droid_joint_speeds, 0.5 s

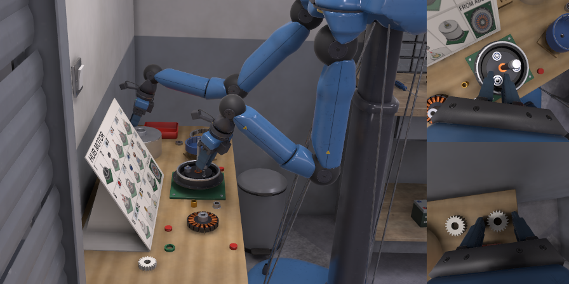R joints 15 33 66 7 -78 162, 689 -356 16, 37 2 -93, 5 -100 0, 59. L joints -6 -7 136 14 -107 154, 414 127 99, 33 -26 -91, -63 -78 0, 21. Torso joints 632. Base. Camera 434 1633 838, -3 -91 -41, -100 2 3

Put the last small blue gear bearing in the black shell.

[0.00, 0.00, 0.00, 0.00, 0.00, 0.00, 0.37, -0.01, -0.02, -0.02, -0.01, 0.04, 0.00, 1.00, 0.000, 0.000, 0.000, 0.000]
